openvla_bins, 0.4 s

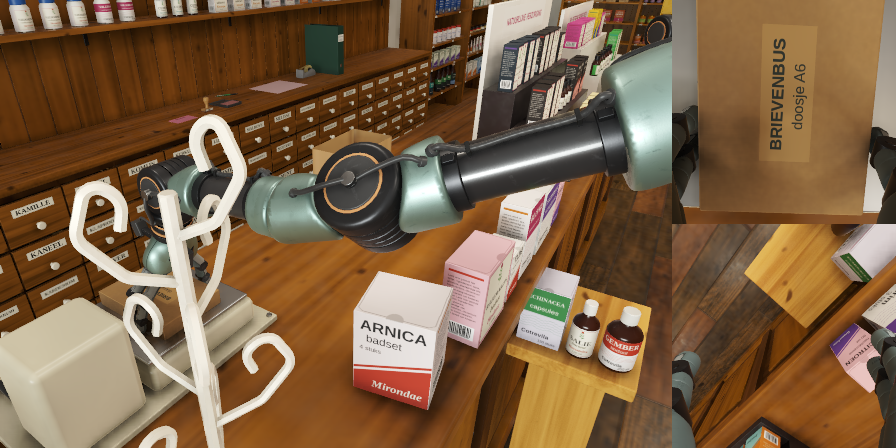R 682 -180 1094, 1 88 47, -98 10 -16, 126, tips 0 -75 146, 12 74 147, -12 74 147. L -278 128 819, -21 78 59, 57 -39 72, 121, tips 0 71 146, 12 -67 147, -12 -67 147. Camera 584, -1 -88 -47

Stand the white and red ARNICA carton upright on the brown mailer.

128 128 128 128 128 128 255 128 128 128 128 128 128 128 128 128 129 119 122 128 128 127 255 128 139 122 128 116 123 128 116 123
